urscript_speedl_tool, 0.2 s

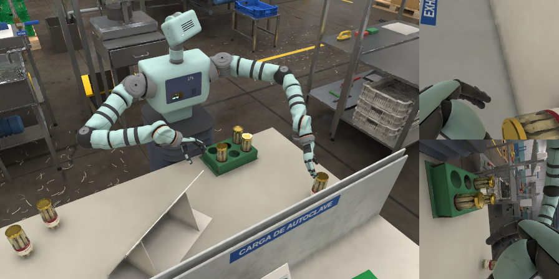R -54 871 1013, 47 82 -33, 66 -8 75, 65, tips 13 0 105, 18 78 106, 4 78 105. L 449 915 982, 55 81 -21, 34 2 94, 77, tips 12 5 104, 18 -84 106, 3 -84 105. Base. Camera 1088, 0 61 79, 100 0 0

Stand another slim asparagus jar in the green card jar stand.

speedl(in_tool([-0.057, -0.214, -0.018, 0.16, -0.01, 0.31]), a=5) # right
rq_move(51) # right
set_thumb([0.000, 0.000, 0.000]) # right
set_index([0.000, 0.000, 0.000]) # right
set_middle([0.000, 0.000, 0.000]) # right
speedl(in_tool([-0.001, -0.001, 0.002, 0.00, 0.00, 0.00]), a=5) # left
rq_move(13) # left
set_thumb([0.000, 0.000, 0.000]) # left
set_index([0.000, 0.000, 0.000]) # left
set_middle([0.000, 0.000, 0.000]) # left
set_base([0.000, 0.000, 0.00])
